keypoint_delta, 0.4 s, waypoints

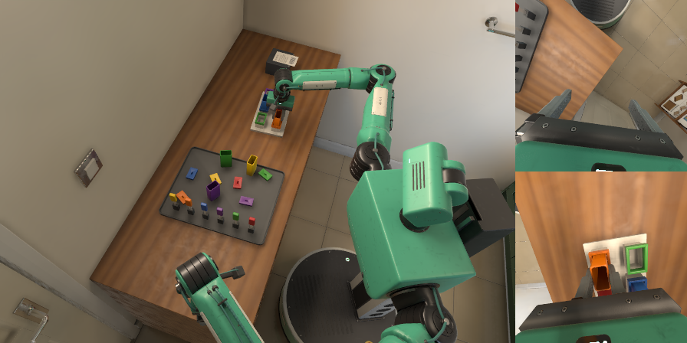R 158 1149 1040, 1 100 0, -97 1 23, 27. L -84 960 225, 0 100 0, 11 0 -99, 110. Base. Camera 2052, 5 84 55, 100 -6 0

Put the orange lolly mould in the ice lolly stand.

R501502500512501496487501503 L500500500501500500501500500
